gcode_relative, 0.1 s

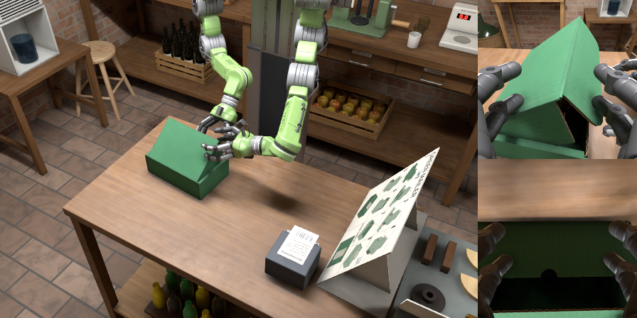R 423 11 53, 71 -2 -71, 3 100 0, 100, tips 19 -58 147, 18 58 147, -18 58 147, -18 -57 147. L 515 83 157, 13 -96 -25, -99 -12 -5, 69, tips 19 42 146, 18 -43 147, -18 -44 146, -18 46 146. Base. Camera 1394 730 1071, -63 -39 -67, -52 85 -1

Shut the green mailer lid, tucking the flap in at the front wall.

T1 G91 G1 X0.0 Y0.0 Z0.0 A0.0 B0.0 C0.0 S100.2
T2 G91 G1 X0.3 Y0.4 Z-0.7 A0.0 B0.0 C0.0 S68.8
